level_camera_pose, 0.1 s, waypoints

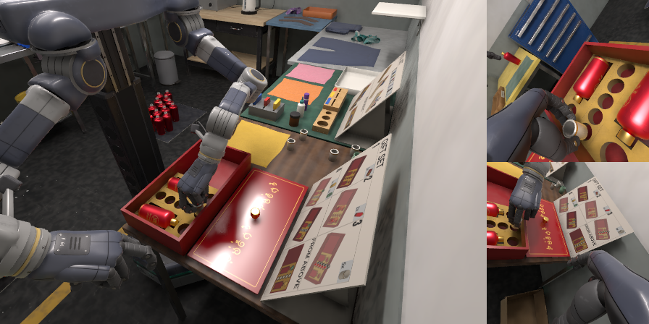R -222 429 199, 1 100 0, 93 0 37, 96, tips 15 -12 123, 23 106 124, 6 106 125, -10 40 66, -21 39 60. L -128 553 452, 9 99 -10, 75 0 67, 22, tips 16 -28 124, 24 -65 126, 6 -65 125, -10 -43 56, -22 -42 51. Base. Camera 631, 0 66 75, 100 0 0
R444607300501600500593500537096t500500500i500500500m500500500r500500500l500500500 L468638363509599490575500567022t500500500i500500500m500500500r500500500l500500500 B500500500

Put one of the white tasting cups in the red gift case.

R444607300501600499593500538096 L468640363507599490575501566008t502484496i498509498m500505498r500501501l501501501
